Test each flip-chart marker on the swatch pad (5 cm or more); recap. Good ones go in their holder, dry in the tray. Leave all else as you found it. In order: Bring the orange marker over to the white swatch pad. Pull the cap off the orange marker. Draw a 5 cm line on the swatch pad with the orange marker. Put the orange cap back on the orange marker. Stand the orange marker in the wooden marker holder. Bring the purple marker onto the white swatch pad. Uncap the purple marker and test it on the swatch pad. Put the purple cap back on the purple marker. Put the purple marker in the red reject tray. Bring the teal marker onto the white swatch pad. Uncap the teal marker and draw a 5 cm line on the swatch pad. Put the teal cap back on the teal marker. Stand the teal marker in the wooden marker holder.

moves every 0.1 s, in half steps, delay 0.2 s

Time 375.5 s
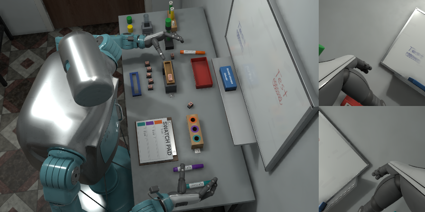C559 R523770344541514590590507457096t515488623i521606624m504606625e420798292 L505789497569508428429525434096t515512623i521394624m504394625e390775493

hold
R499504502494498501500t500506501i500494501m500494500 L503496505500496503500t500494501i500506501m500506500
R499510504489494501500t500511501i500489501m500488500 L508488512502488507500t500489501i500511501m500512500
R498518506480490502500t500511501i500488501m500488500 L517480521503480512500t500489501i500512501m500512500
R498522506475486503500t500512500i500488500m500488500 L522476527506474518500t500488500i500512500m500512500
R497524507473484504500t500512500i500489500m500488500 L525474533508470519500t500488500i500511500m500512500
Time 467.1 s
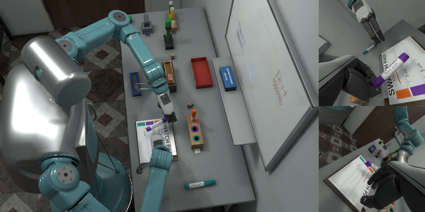C559 R492807380514599509485493599031t515524625i521570626m504569626e469769286 L500813424508600496449508586012t515467624i521439625m504440626e447758506

R583492441509502489500 L542498579496464492500
R583498441509500492500 L542500579498464493500
R583502441509500495500e496490492 L540500578498462493500
R582504442508500499500 L541500577498462493500
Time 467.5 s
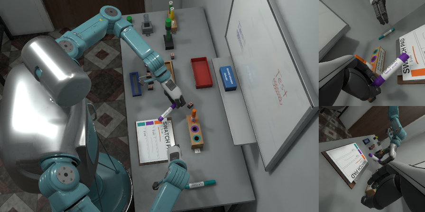C559 R510804367524596515486488598030t515524625i521570626m504569626e465765279 L509812441515599496429513569012t515467624i521439625m504440626e438757513

R578506444507500501500 L541500577499464492500
R561506456506500499500 L541500577497464490500
R542504470504500498500 L540502578496464492500e487500507
R521502486 L540502578498464493500
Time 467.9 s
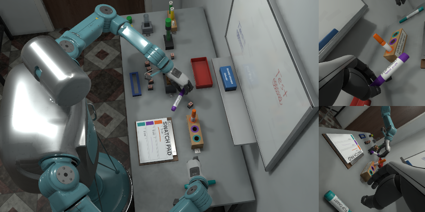C559 R527805356524595521485482597030t515524625i521570626m504569626e465764279 L518812458520598500413518547012t515467624i521439625m504440626e433757515

L541500577499464492500
R500500500 L540502575498464493500
L540504578498464493500
L541506577499464492500
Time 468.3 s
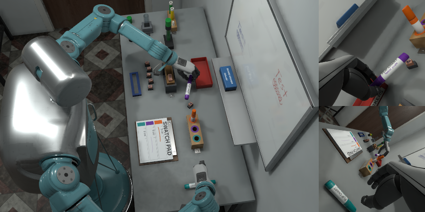C559 R531805353525594523485481597030t515524625i521570626m504569626e467765280 L527813474526597504405524522012t515467624i521439625m504440626e431758516

L541510577497464490500
L540512575496464492500
L538516571498466493500
L530516555499472494500
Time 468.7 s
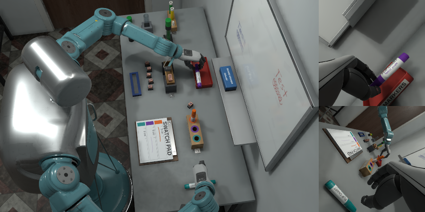C559 R531806353525594522485481597030t515524625i521570626m504569626e467765280 L535814491529595509405530495012t515467624i521439625m504440626e432761514

L521514537501480496500e516508487
L511508519e508502493
hold
L500500500500500500500
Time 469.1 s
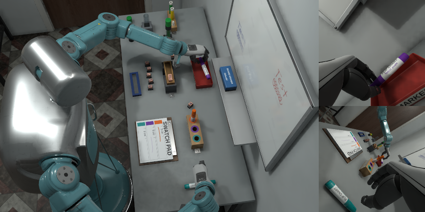C559 R531805353525594522485481597030t515524625i521570626m504569626e466765280 L541817502531594513408533478012t515467624i521439625m504440626e435765511

hold
R500502500499498502500 L500502500
R498510499495498506500 L503510500502500501500
R494522501490498512500 L505520497506500502500
R492536501484498520500 L504530495
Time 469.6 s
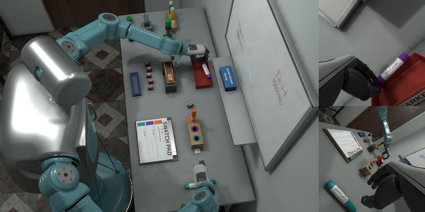C559 R530806353524594522485481597030t515524625i521570626m504569626e467765280 L541817502531594513408533478012t515467624i521439625m504440626e436765511

R487548500479498527500 L501536498t500484494i500509497m501506497
R487556500479496527500 L500530500
R489562501483496522500 L500520500
R493560499489498514500
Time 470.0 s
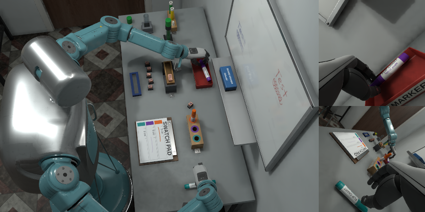C559 R528813353511599512485490598030t515524625i521570626m504569626e471765285 L542823502530594516408533479012t515467624i521439625m504440626e437768509

R496552499495500506500 L500502500
R500538500
R500524500
hold
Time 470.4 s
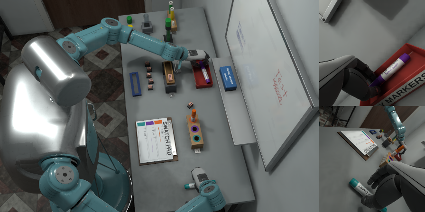C559 R526825352499600504484496599030t515524625i521570626m504569626e474769292 L542826502530594516408533479012t515467624i521440625m504440625e437769508

hold
R500504500
hold
Rt500504500i500496500m500497500
R500502500t500506500i500494500m500494500
R502502501i500494500
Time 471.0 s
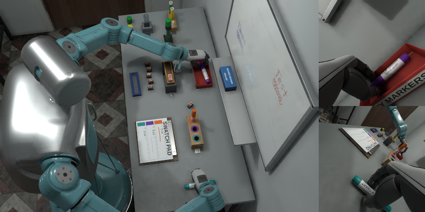C559 R526828352499600503485497599030t515524625i521570626m504569626e473770293 L542826502530594516408533479012t515467624i521440625m504440625e437769508

Rt500507500i500493500m500494500
Rt500506500i500494500m500494500
Rt500507499i500493499m500494499
Rt500504499i500498499m500499499
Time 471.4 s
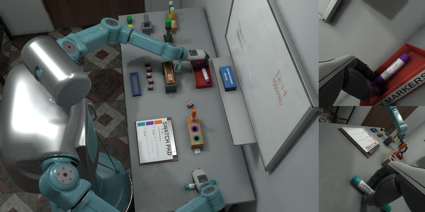C559 R526828352499600503485497599020t515529625i521563626m504563626e474770293 L542826502530594516408533479012t515467624i521440625m504440625e437769508

Rt500510497i499495498m500498499 Lt502484495m500507497
Rt501516495i499492497m500497498
Rt501519494i499489497m500494498
Ri500489496
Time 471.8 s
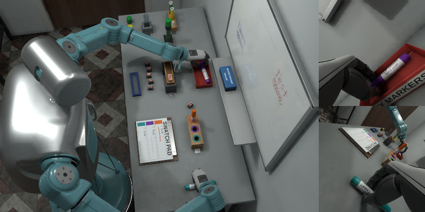C559 R526828352499600503485497599016t515530625i521560626m504561625e474770293 L542826502530594516408533479012t515467624i521440625m504440625e437769508

R499498502e502492497 Lt501488497i500507498m500505498
R498480503 L500498500t500496499i500502499m500502499
R491462508502500497500i499489496 Lt500501500i500499500m500499500
R469458529506498489500 Li500499500m500498500
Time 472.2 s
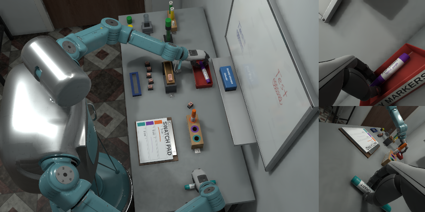C559 R526828352499600503484497599014t515531625i522559625m504560626e474769293 L542826502530594516408533479013t515467624i521439625m504440625e437769508

R444466550507496482500 L500498500t500501500i500498500m500498500
R430476565509496479500 L500494500t500502500i500498500m500498500
R427482569510496478500 L500486500t500506500i500494500m500494500
R425486571509496482500 L500470500t500508500i500492500m500491500
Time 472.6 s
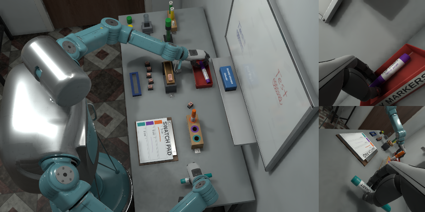C559 R520820358507600506483495598014t515531625i521559625m504560626e471767287 L542825502530594516408533479016t515469624i521438625m504438625e437769508

R425488571506496487500 L497452495500502500500
R427492572502494494500 L486438476500512500500m500496500
R427496572500494503500 L472432455500522500500
R429500573497494510500e525516546 L462448436502530501500
